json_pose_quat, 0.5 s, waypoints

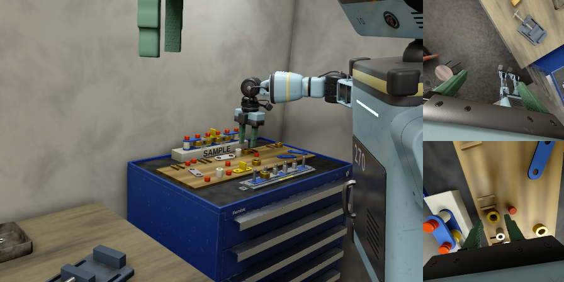R 339 -675 1015, 0 1 -100, -74 67 1, 47. L 440 361 1399, 0 0 -100, 0 -100 0, 110. Base. Camera 331 850 1418, 9 -96 -26, -99 -11 6
{"right": {"position": [0.339, -0.675, 1.015], "rotation": [0.002, -0.407, 0.914, 0.004], "gripper": 0.047}, "left": {"position": [0.440, 0.361, 1.399], "rotation": [0.000, -1.000, 0.000, 0.001], "gripper": 0.110}, "base": [0.000, 0.000, 0.000]}

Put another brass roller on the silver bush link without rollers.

{"right": {"position": [0.341, -0.675, 0.986], "rotation": [0.000, -0.407, 0.914, 0.001]}, "left": {"position": [0.440, 0.362, 1.399]}}
